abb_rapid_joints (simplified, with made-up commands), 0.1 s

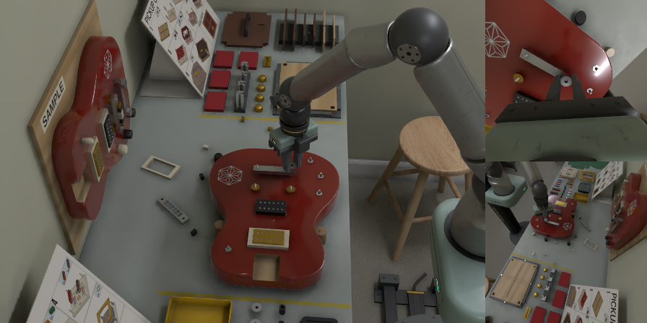R joints 7 30 -21 114 16 39 15, 466 -186 90, 0 0 -100, -79 -61 0, 20. Torso joints 506. Base. Camera 458 931 1207, 8 -70 -70, -100 -10 -2
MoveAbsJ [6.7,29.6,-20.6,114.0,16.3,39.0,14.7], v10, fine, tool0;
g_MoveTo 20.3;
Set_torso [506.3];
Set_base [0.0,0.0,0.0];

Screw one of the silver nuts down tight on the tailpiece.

MoveAbsJ [1.3,31.1,-27.3,113.7,21.5,40.6,37.4], v300, fine, tool0;
g_MoveTo 0.0;
Set_base [0.0,0.1,0.0];
